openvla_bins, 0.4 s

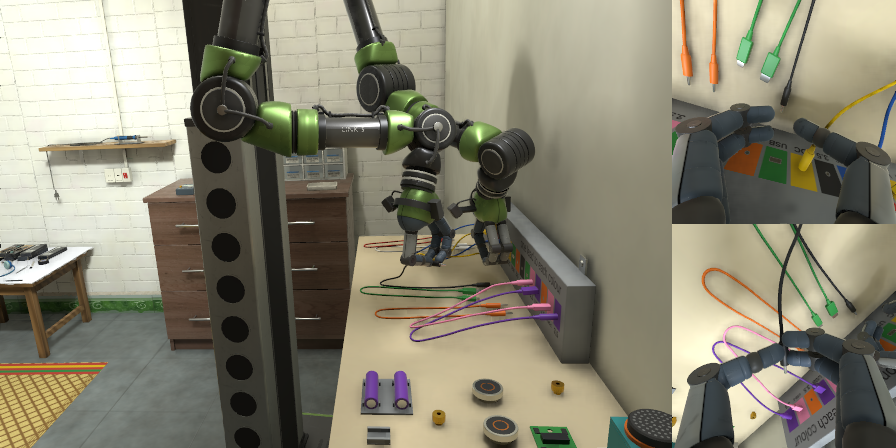R 172 75 934, 27 89 38, 69 -45 57, 0, tips 0 -8 126, 12 7 130, -12 9 130. L 306 77 1045, 5 97 22, -13 -21 97, 18, tips 0 18 130, 12 -18 130, -12 -17 130. Base. Camera 1225, -5 -96 -27

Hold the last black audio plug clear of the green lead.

128 128 128 128 128 128 0 128 128 128 128 128 128 128 128 128 119 154 135 102 130 126 39 128 128 128 128 128 128 128 128 128 128 128 128
